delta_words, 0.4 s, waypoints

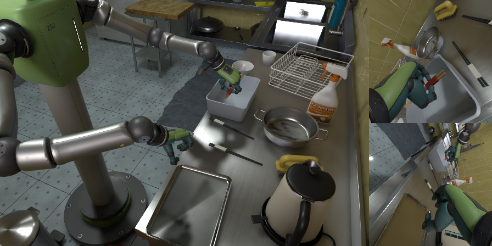R -16 649 579, 38 91 -18, 46 -2 89, 25, tips 17 19 107, 16 74 108, 6 44 74, -10 40 66, -21 39 60. L 198 657 966, 14 97 21, -86 2 51, 5, tips 18 -32 106, 18 -60 108, 6 -45 64, -10 -42 57, -22 -42 52. Camera 1564, -1 65 76, 100 2 0

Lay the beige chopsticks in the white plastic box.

R right 0 close 1t500500500i501501500m500500500r500500500l501500499 L right 10 down 74 away 14 ccw 4 close 5t499498498i501506497m500500500r500500500l501500500
